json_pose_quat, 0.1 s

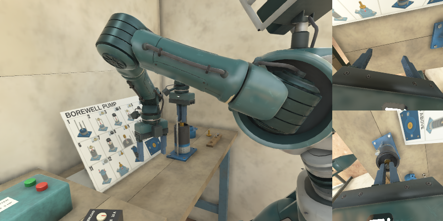R 445 -148 170, 1 -1 -100, 99 -16 1, 12. L 439 94 100, 1 -1 -100, -39 -92 0, 82. Base. Camera 37 639 410, 52 -83 -22, -85 -52 -3
{"right": {"position": [0.445, -0.148, 0.170], "rotation": [0.008, 0.763, 0.646, -0.002], "gripper": 0.012}, "left": {"position": [0.439, 0.094, 0.100], "rotation": [0.002, 0.980, -0.197, 0.005], "gripper": 0.082}, "base": [0.000, 0.000, 0.000]}

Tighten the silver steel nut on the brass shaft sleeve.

{"right": {"gripper": 0.022}}
